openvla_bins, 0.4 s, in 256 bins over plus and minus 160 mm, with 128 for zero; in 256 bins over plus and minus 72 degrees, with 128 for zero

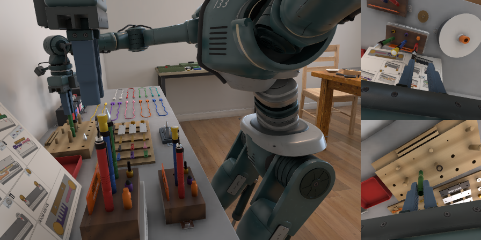R -371 -32 898, 5 95 31, 5 -32 95, 12. L -108 -35 333, 3 95 32, 16 31 -94, 27. Base. Camera 354, -5 -95 -30

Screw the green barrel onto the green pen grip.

128 128 127 132 210 156 0 128 128 128 128 128 128 62 128 128 128
